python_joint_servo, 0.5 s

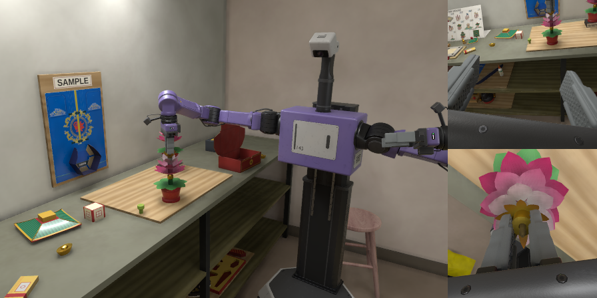R joints 96 73 102 82 37 138 -12, 501 -490 1037, 0 0 -100, -52 -85 0, 19. L joints 150 102 56 106 2 -87 126, 427 335 1200, 29 -94 -15, -91 -23 -35, 94. Torso joints 709. Camera 1512 511 1446, -78 -56 -27, -58 81 2
right.servo_j([1.677, 1.269, 1.781, 1.435, 0.640, 2.415, -0.207])
right.gripper.move(0.019)
left.servo_j([2.616, 1.788, 0.972, 1.849, 0.043, -1.523, 2.197])
left.gripper.move(0.094)
torso.move(0.709)

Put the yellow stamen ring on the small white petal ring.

right.servo_j([1.675, 1.271, 1.782, 1.436, 0.642, 2.411, -0.206])
right.gripper.move(0.034)
